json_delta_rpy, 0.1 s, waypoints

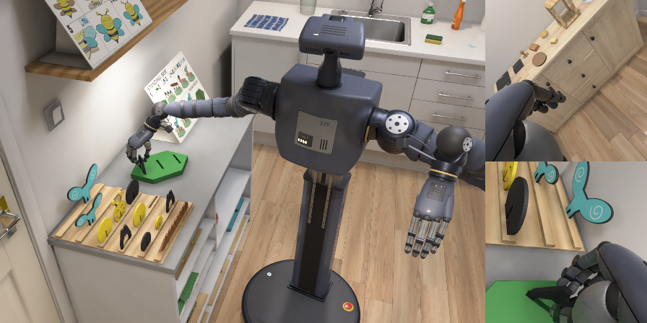R 114 -714 80, 5 -3 -100, 91 -42 6, 19, tips 15 29 125, 21 64 126, 4 64 125, -13 65 122, -27 67 109. L 422 358 457, 0 0 -100, -100 0 0, 96, tips 15 12 123, 21 -106 124, 4 -106 125, -13 -107 122, -28 -104 102. Base. Camera 1286 347 1223, -71 -36 -60, -46 89 2

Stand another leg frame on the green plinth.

{"right": {"position": {"x": 2.0, "y": 2.4, "z": 24.9}, "rotation": {"roll": -0.5, "pitch": -0.1, "yaw": 0.1}, "index": {"index_x": 0.0, "index_y": 0.1, "index_z": 0.0}, "middle": {"middle_x": 0.0, "middle_y": -0.4, "middle_z": -0.1}, "ring": {"ring_x": 0.1, "ring_y": -0.6, "ring_z": 0.0}, "little": {"little_x": -0.9, "little_y": -0.7, "little_z": 0.0}}, "left": {"position": {"x": 0.4, "y": 0.2, "z": -0.1}}, "base": {"forward": 0.3, "left": 0.0, "turn_left": 0.0}}
